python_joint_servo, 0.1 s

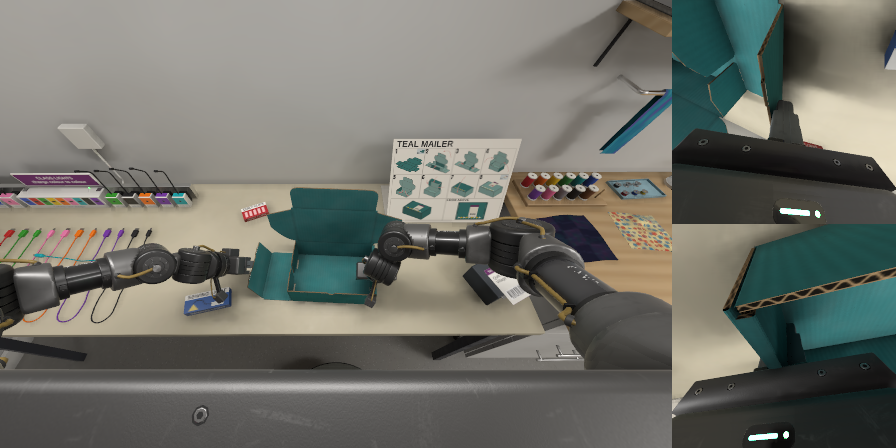R joints 53 18 -96 91 -62 -52 156, 455 -115 22, 31 -2 -95, 5 100 0, 9. L joints 44 54 -89 102 -18 -22 101, 473 259 62, 41 -41 -81, 23 91 -34, 0. Torso joints 940. Base. Head 0 55. Camera 121 0 785, 57 0 -82, 0 -100 0
right.servo_j([0.932, 0.318, -1.684, 1.589, -1.089, -0.905, 2.714])
right.gripper.move(0.009)
left.servo_j([0.767, 0.948, -1.548, 1.780, -0.319, -0.376, 1.765])
left.gripper.move(0.000)
torso.move(0.940)
base.move(0.000, 0.000, 0.000)
head.move(0.001, 0.961)

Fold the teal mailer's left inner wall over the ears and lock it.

right.servo_j([0.927, 0.321, -1.700, 1.588, -1.041, -0.930, 2.687])
right.gripper.move(0.008)
left.servo_j([0.754, 0.902, -1.587, 1.664, -0.260, -0.230, 1.729])
